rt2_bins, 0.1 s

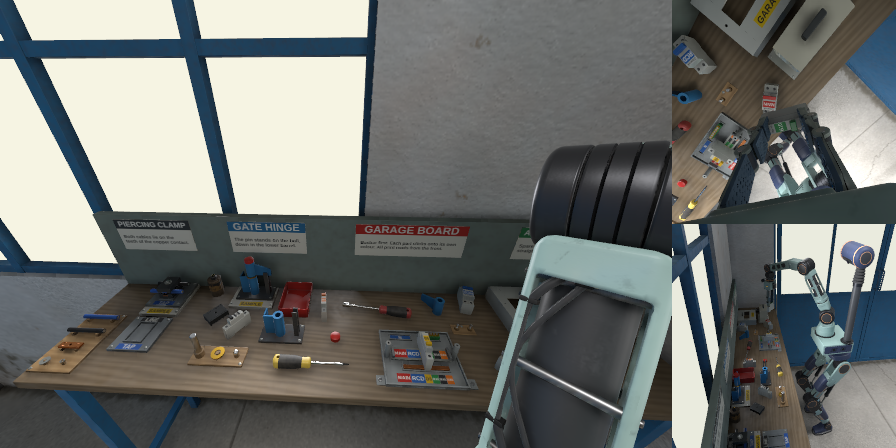R 377 -372 1079, 0 -1 -100, -63 -78 1, 44. Base. Camera 11 134 1505, 89 -2 -47, -2 -100 0

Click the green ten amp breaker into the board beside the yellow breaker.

0 132 150 128 128 128 108 195 128 128 128
